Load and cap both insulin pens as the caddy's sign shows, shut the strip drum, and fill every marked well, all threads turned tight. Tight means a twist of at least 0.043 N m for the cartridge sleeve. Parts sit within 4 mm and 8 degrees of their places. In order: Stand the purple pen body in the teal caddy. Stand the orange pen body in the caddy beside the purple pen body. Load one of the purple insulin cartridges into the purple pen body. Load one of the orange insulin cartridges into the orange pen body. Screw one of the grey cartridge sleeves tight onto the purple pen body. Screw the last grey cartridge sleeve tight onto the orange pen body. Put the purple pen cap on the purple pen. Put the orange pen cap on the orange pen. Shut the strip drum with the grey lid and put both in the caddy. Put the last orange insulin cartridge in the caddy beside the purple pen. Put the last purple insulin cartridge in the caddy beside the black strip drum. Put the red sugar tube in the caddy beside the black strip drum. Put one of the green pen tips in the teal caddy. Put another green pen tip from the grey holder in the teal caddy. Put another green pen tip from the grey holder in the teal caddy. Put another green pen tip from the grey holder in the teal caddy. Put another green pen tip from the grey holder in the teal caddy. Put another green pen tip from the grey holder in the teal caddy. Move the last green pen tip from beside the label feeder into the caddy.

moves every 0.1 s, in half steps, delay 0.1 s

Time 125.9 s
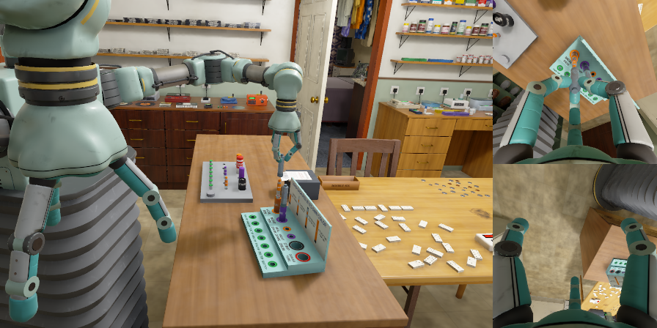C522 R460551322500600500517500598142t500418647i571541647m429541647e394490296 L530590494501600500600499497012t500514645i512493646m488493645e471530535

hold
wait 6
L498498503
hold
hold
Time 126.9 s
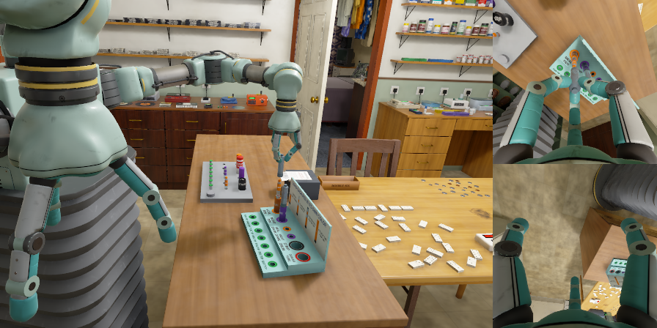C522 R460551322500600500517500598142t500418647i571541647m429541647e394490296 L530590494501600500600499497012t500514645i512493646m488493645e471530535

L496498502
hold
Lm515511490
hold
hold
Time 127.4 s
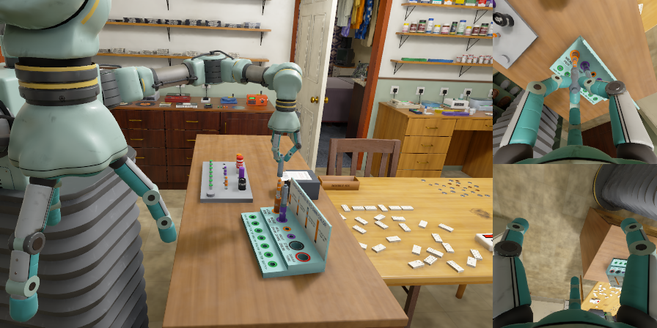C522 R460551322500600500517500598142t500418647i571541647m429541647e394490296 L530590494501600500600499497012t500514645i512493646m488493645e471530535

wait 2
L497504500
L497510500
L497516500
L497518500
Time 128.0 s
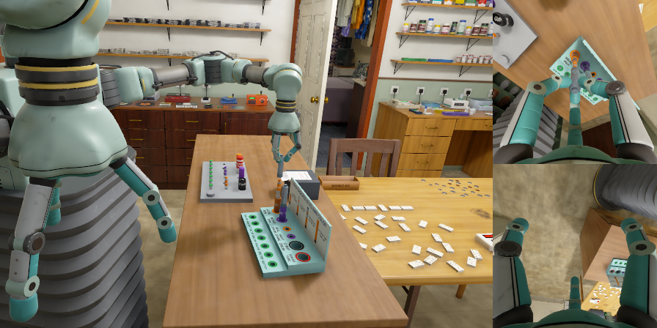C522 R460551322500600500517500598142t500418647i571541647m429541647e394490296 L530591494501600500600499497012t500514645i512493646m488493645e471531535

L497524500
L497530500
L497542500
L497548500
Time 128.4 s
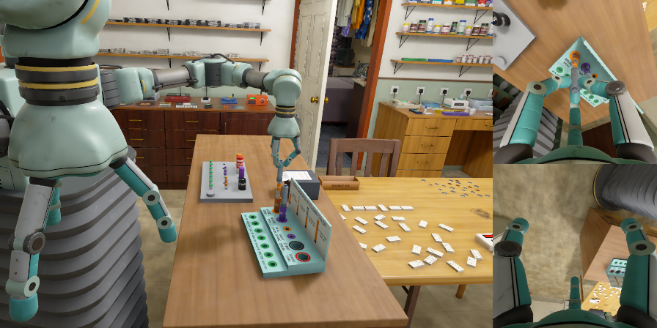C522 R460551322500600500517500598142t500418647i571541647m429541647e394490296 L530596494501600500600499496012t500514645i512493646m488493645e472534535

L497548500
L499542502
L499532502
L497524500
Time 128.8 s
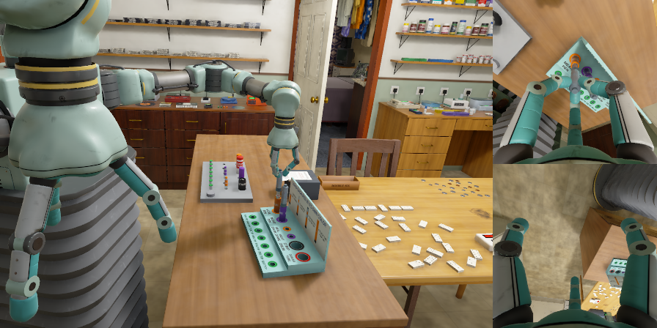C522 R460551322500600500517500598142t500418647i571541647m429541647e394490296 L530605494501600500600499497012t500514645i512493646m488493645e472538535

L497516500
L497512500
hold
hold
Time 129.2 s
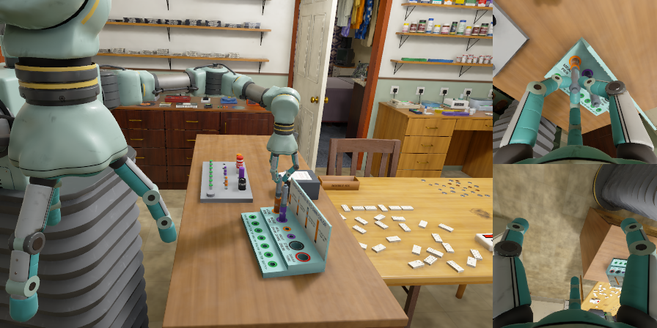C522 R460551322500600500517500598142t500418647i571541647m429541647e394490296 L530608494501600500600499497012t500514645i512493646m488493645e472540535

hold
L497498500500506500500
L497500500500536500500
L497502500502572501500
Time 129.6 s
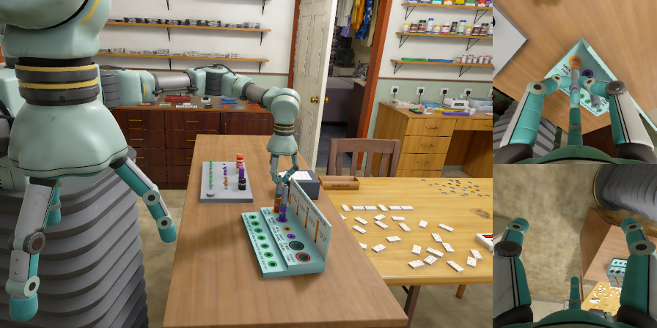C522 R460551322500600500517500598142t500418647i571541647m429541647e394490296 L530608494501600500600499491012t500514645i512493646m488493645e472540535

L498504499502600501500
L497506500501610498500
L497504500500612500500
L496502502500612500500
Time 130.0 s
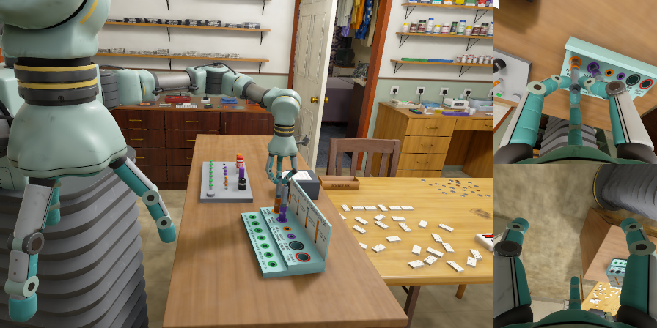C522 R460551322500600500517500598142t500418647i571541647m429541647e394490296 L530609494501600500576499436012t500514645i512493645m488493645e472538535

L496502502502612501500i483510490m516509491
L496504502502612501500
L497504500500612500500
L497504500500612500500
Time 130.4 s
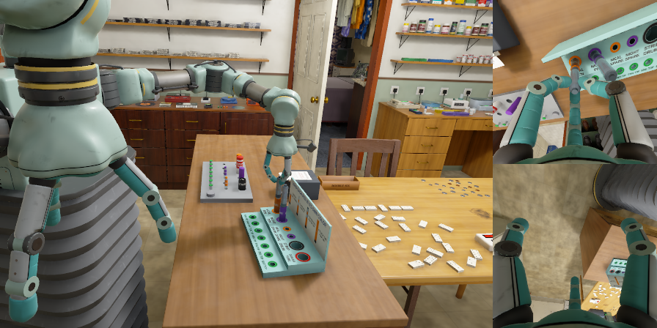C522 R460551322500600500517500598142t500418647i571541647m429541647e394490296 L530609494500600500528500404012t500514645i512493645m488493645e473536534

L496504502500610500500
L498504503502610501500
L498502503502612501500
L498504503502612501500
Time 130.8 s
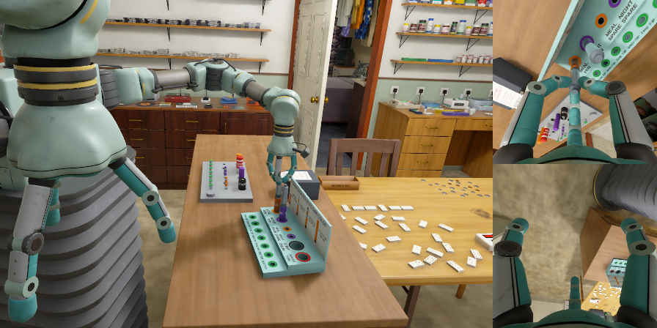C522 R460551322500600500517500598142t500418647i571541647m429541647e394490296 L530609494500600500456500410012t500514645i512493645m488493645e473534534

L496504502500612500500
L496504502500612500500
L496504502500612500500
L496504502502610501500
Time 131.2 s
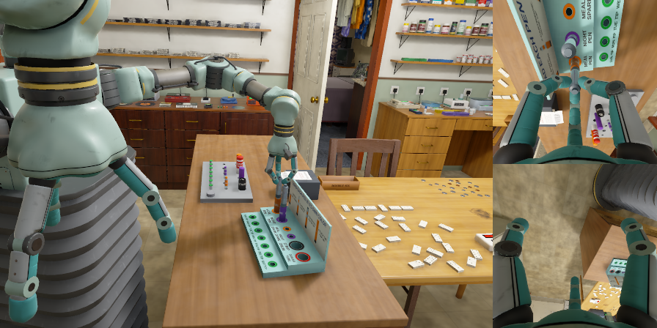C522 R460551322500600500517500598142t500418647i571541647m429541647e394490296 L530609494501600500410500457012t500514645i512493645m488493645e473533533

L498504503502588501500
L496504502500552500500
L497504500500522500500
L496504502
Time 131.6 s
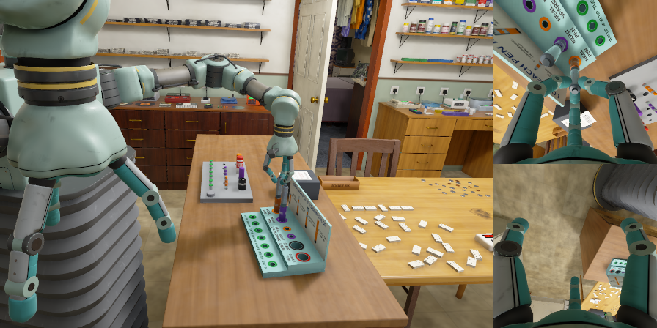C522 R460551322500600500517500598142t500418647i571541647m429541647e394490296 L530609494501600500400501495012t500514645i512493645m488493645e473532533

hold
Lt500488494i484509490
L496502502t500494498i492505496m508505496
L496498499500500500500t500501500i500500501m500500501
L496496499t500502500i501499500m499499500
Lt500502500i502499500m498499500
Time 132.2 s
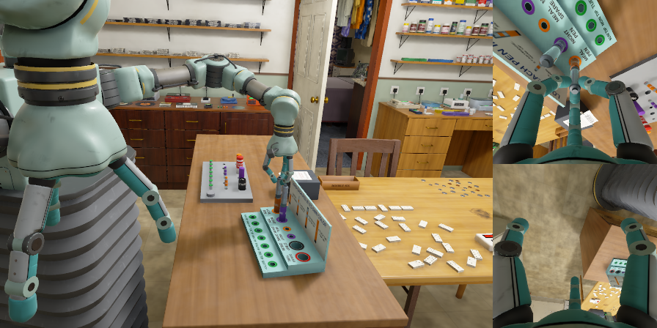C522 R460551322500600500517500598142t500418647i571541647m429541647e394490296 L530609494501600500400501496015t500516646i513493646m487492646e473532533

L496498502500472500500i501499499
L496498502500430500500
L497498500500392500500
L497498500500374500500
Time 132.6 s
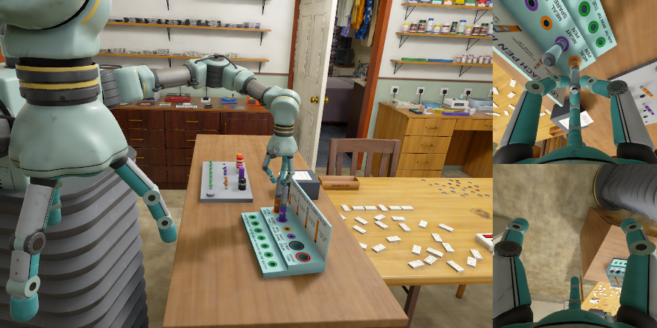C522 R460551322500600500517500598142t500418647i571541647m429541647e394490296 L530609494500600500404501474018t500517646i515492645m485491646e473532533

L497498500500370500500
L497498500498370499500
L497498500498372499500t500501500i501499500m499499500
L497498500498372499500t500502500i502499501m498499500
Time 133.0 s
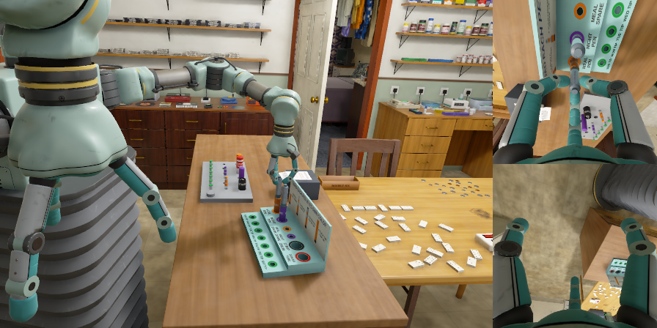C522 R460551322500600500517500598142t500418647i571541647m429541647e394490296 L530609494500600501441501419018t500517646i515491645m485491646e473534534

L497496500498370499500
L497496500500370500500t500502501
L497498500500370500500
L497498500500372500500
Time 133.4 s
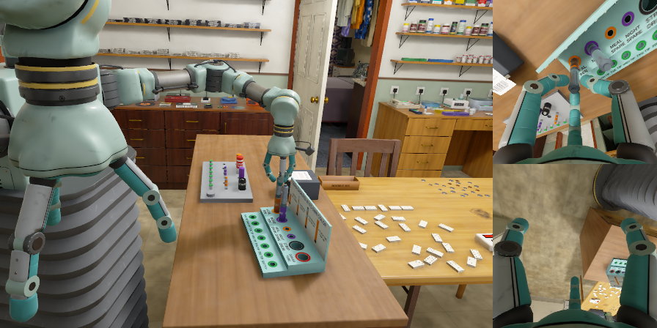C522 R460551322500600500517500598142t500418647i571541647m429541647e394490296 L530609494500600500513500401022t500519646i516491646m484491646e473536534

L497498500498372499500i501499500
L497498500498372499500m499499501
L497496500498370499500
L497498500500370500500
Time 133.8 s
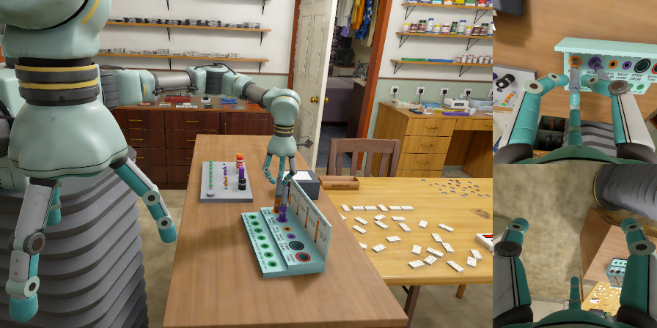C522 R460551322500600500517500598142t500418647i571541647m429541647e394490296 L530609494501600500584500445024t500520647i517490646m483490646e472540535

L499496502500370500500
L497498500500372500500
L498496499498372499500
L497498500498370499500
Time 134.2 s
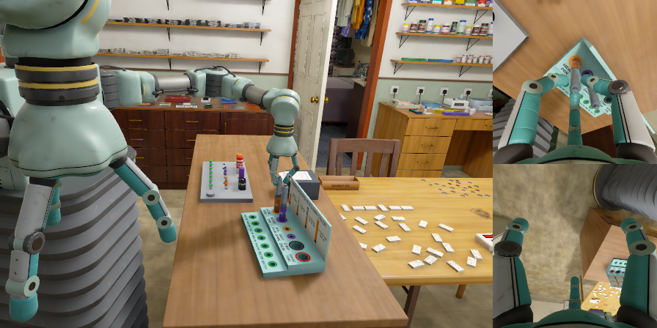C522 R460551322500600500517500598142t500418647i571541647m429541647e394490296 L530609494500600500598500519024t500520647i517490646m483490647e472542535

L497498500498370499500
L497498500500370500500
L497498500500372500500
L497498500500372500500e506510492
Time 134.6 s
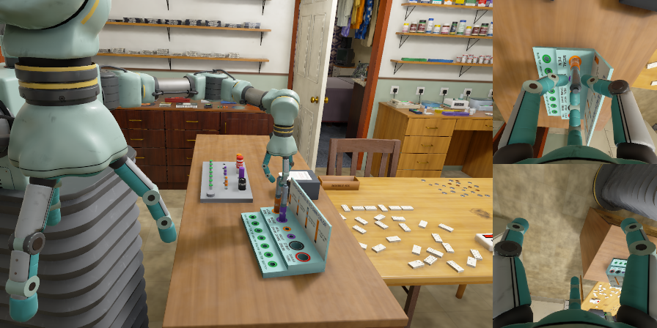C522 R460551322500600500517500598142t500418647i571541647m429541647e394490296 L530609494501600500557499582024t500520647i517490646m483490647e472545535

L497498500498372499500
L497496500498370499500
L497496500498370499500
L497498500497370500500
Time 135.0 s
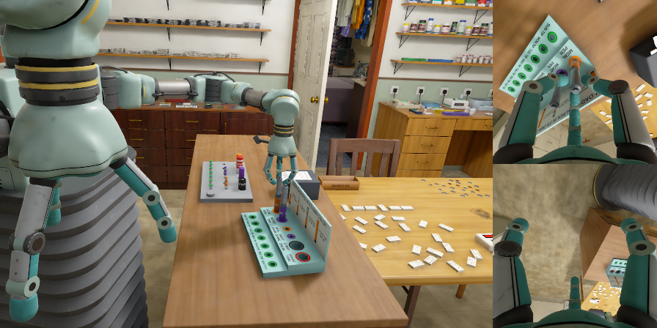C522 R460551322500600500517500598142t500418647i571541647m429541647e394490296 L530609494501600500484500599024t500520647i517490646m483490647e472548535

L497498500497372500500
L499498502500372500500t500499500m501501500
L497498500500398500500t500495500i496502500m505503500
Lt500495500
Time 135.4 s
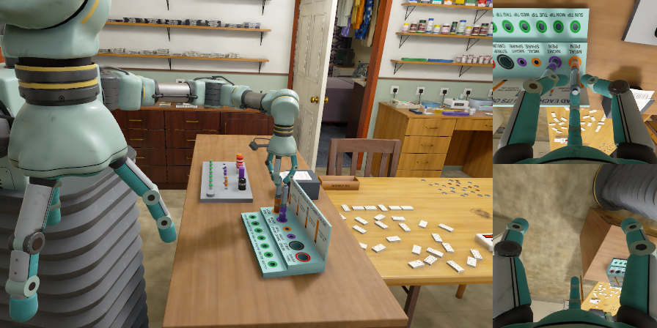C522 R460551322500600500517500598142t500418647i571541647m429541647e394490296 L530609494500600500420500560023t500519647i517490646m483490647e472551535

L497498500t500495500i496503500m505503500
Lt500496500i496503500
Lt500496498i496503498m506504497
Lt500491495i489506493m513508492
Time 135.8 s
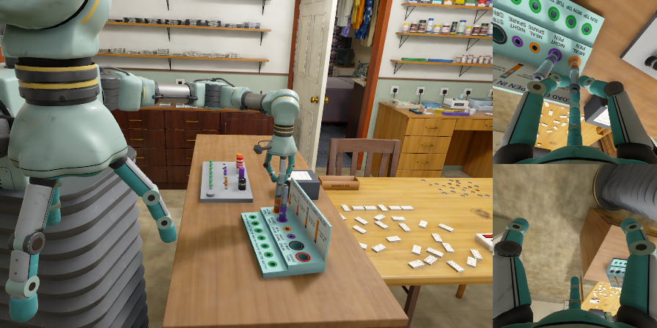C522 R460551322500600500517500598142t500418647i571541647m429541647e394490296 L530609494500600500411500546015t500515647i514492647m486492648e472552535

Lt500488493i485508491m516510490
Lt500491495i489506494m512507493
Lt500490495i488507493m513507492
Lt500489495i486508492m515508491
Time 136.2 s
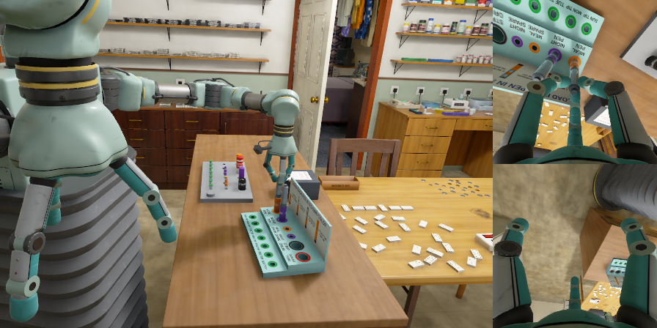C522 R460551322500600500517500598142t500418647i571541647m429541647e394490296 L530609494500600500412500547013t500514646i513492646m487493647e472552535

L498498499500522500500t500489494i485509491
L497500500500558500500t500488494m516508491
L497502500500592500500
L499502502500608500500
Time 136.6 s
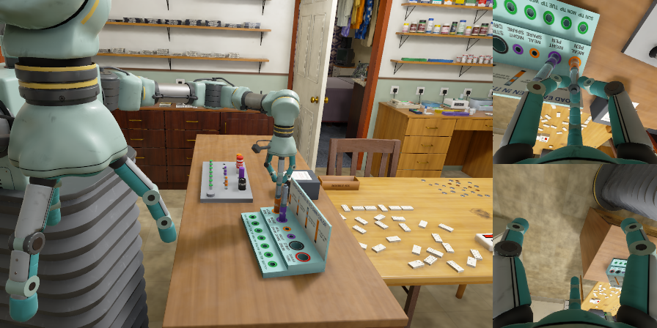C522 R460551322500600500517500598142t500418647i571541647m429541647e394490296 L530609494500600500422500562013t500514646i513492646m488493646e472551535

L497504500500612500500t500487493i483510489m518509489
L497504500500612500500t500486493i482510489
L497504500502612501500m519509489
L497502500502612501500i483510490
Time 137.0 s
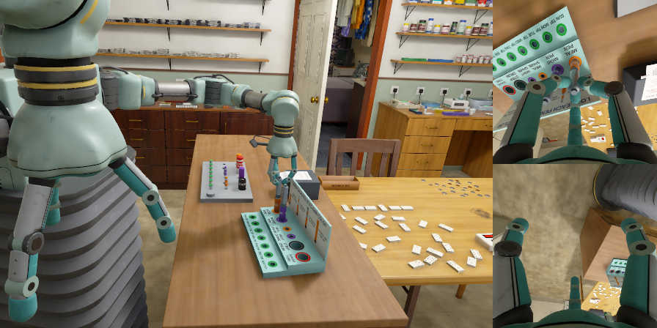C522 R460551322500600500517500598142t500418647i571541647m429541647e394490296 L530609494500600500485500599012t500513646i513492646m488494646e472548535

L497504500503612500500t500487493
L497504500500612500500
L496504502500612500500
L496502502500612500500
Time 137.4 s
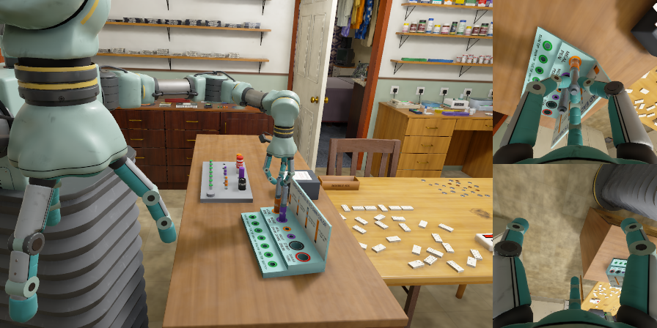C522 R460551322500600500517500598142t500418647i571541647m429541647e394490296 L530609494501600500549500587012t500513646i513492646m488494646e472545535

L496504502502612501500
L497504500502612501500
L499504502502612501500
L497504500500612500500
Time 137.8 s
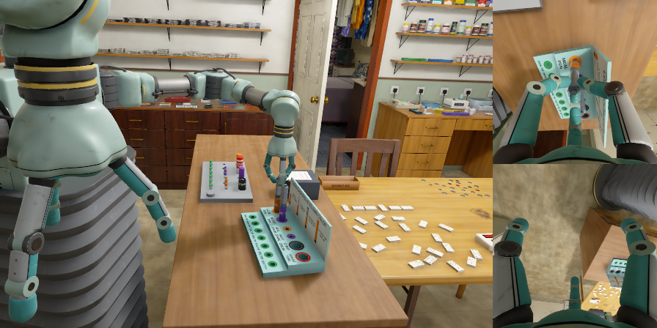C522 R460551322500600500517500598142t500418647i571541647m429541647e394490296 L530610494500600500593500538012t500513646i513492646m488494646e472543535

L496504502500612500500
L496504502500612500500m520508488
L496504502502612501500
L496504502502612501500
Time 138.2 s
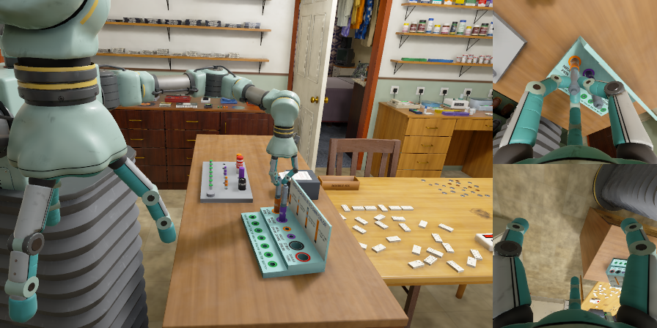C522 R460551322500600500517500598142t500418647i571541647m429541647e394490296 L530610494500600500596500473012t500513646i513492646m488493646e472540535

L497504500500614500500
L497504500500614500500
L497502500500612500500
L496504502502612501500
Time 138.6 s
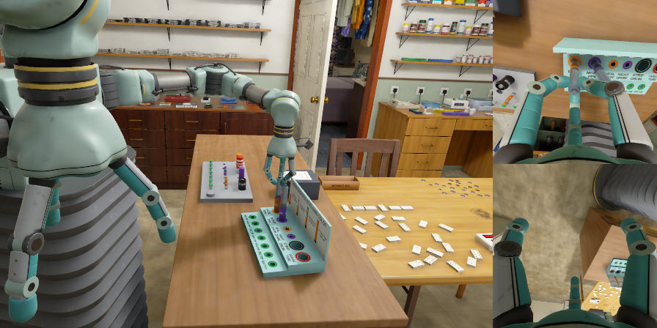C522 R460551322500600500517500598142t500418647i571541647m429541647e394490296 L530610494501600500558500419012t500513646i513492646m488493646e473538534

L496504502502612501500
L497504500500612500500
L497504500500612500500
L496504502500612500500
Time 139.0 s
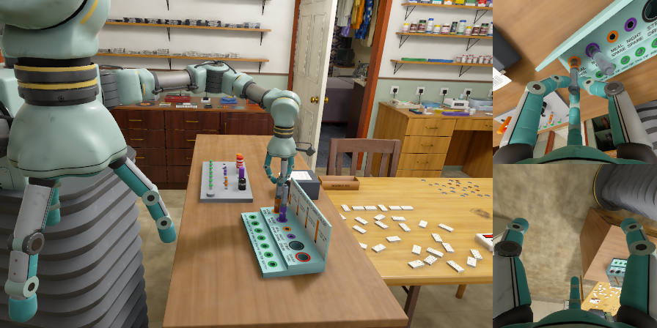C522 R460551322500600500517500598142t500418647i571541647m429541647e394490296 L530610494501600500496500400012t500513646i513492646m488493646e473536534

L496504502500612500500
L498504503500612500500
L497504500502612501500
L497504500502614501500
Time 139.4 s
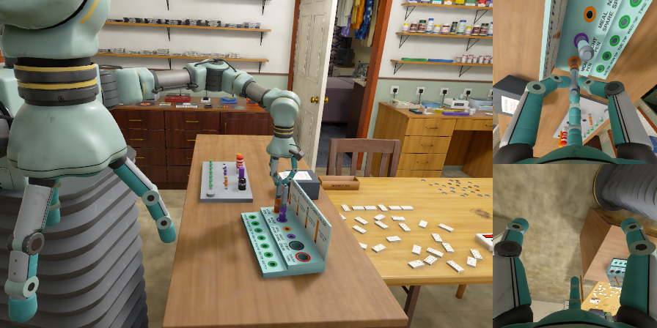C522 R460551322500600500517500598142t500418647i571541647m429541647e394490296 L530610494501600500435500424012t500513646i513492646m488493646e473535534

L497504500502614501500
L496504502500612500500
L496504502500604500500
L496504502500572500500
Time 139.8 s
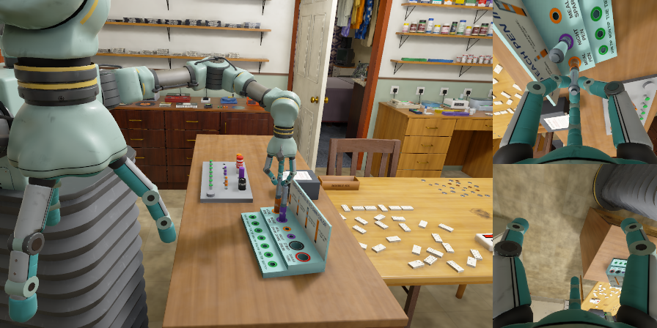C522 R460551322500600500517500598142t500418647i571541647m429541647e394490296 L530610494501600500402501480012t500513646i513492646m488493646e473533533

hold
L497504500
hold
hold
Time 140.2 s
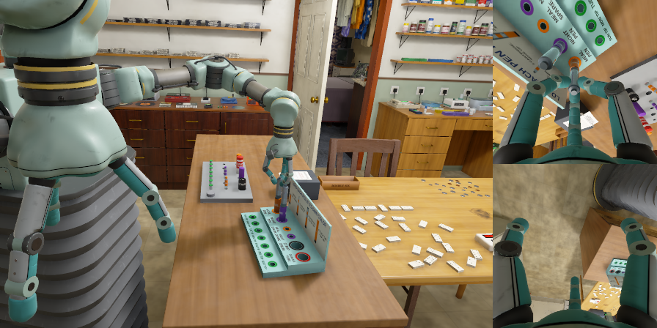C522 R460551322500600500517500598142t500418647i571541647m429541647e394490296 L530610494501600500400501496012t500513646i513492646m488493646e473533533

L497498500500500500500t500491496i487508493m514506493
L497492500500502500500t500497499i496502498m504502498
Lt500501500i501500500m499500500
L497494500500494500500t500502500i502499500m499499500
L497496500500456500500t500503500i502499500m498498500
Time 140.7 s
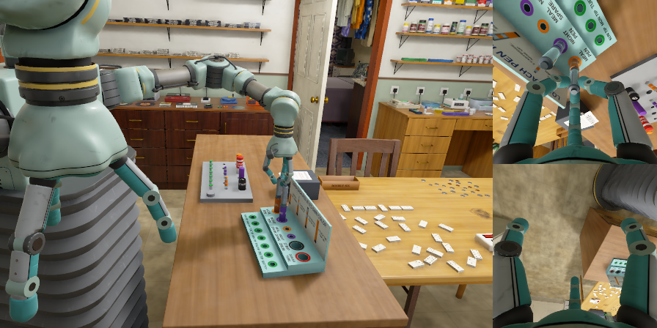C522 R460551322500600500517500598142t500418647i571541647m429541647e394490296 L530609494501600500400501497016t500515646i514491646m486492647e473532533

L497496500500414500500t500502499
L497496500500382500500
L499496502500372500500t500502500m498499500
L497498500498370499500t500502501i501500500
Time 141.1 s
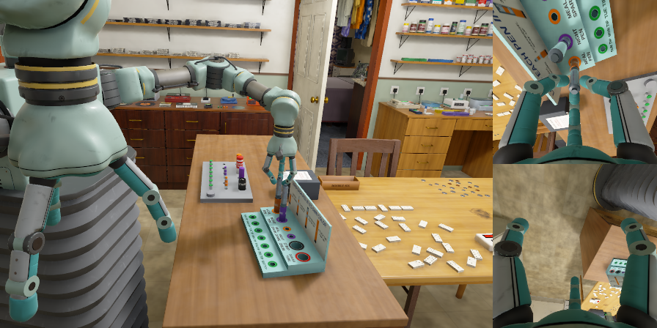C522 R460551322500600500517500598142t500418647i571541647m429541647e394490296 L530609494500600501413501451020t500517645i516490646m485490647e473534533

L497498500498372499500t500502501
L497498500498372499500m499500500
L497496500500372500500t500501500m499500500
L499498502500370500500
